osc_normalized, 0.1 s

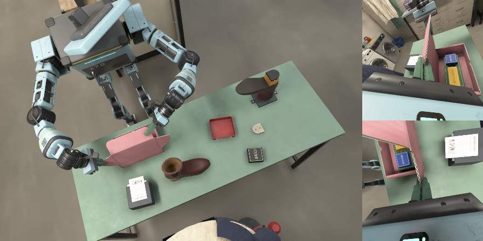R 666 -161 179, 1 42 -91, 100 1 1, 2. L 640 91 266, 31 -86 -39, -79 -1 -62, 2. Base. Camera 1157 187 1376, -42 6 -91, 36 93 -10

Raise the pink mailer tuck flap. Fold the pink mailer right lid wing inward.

[0.000, 0.000, 0.000, 0.000, 0.000, 0.000, 1.00, -0.015, 0.002, -0.019, -0.001, -0.166, 0.000, 1.00, 0.000, 0.000, 0.000]
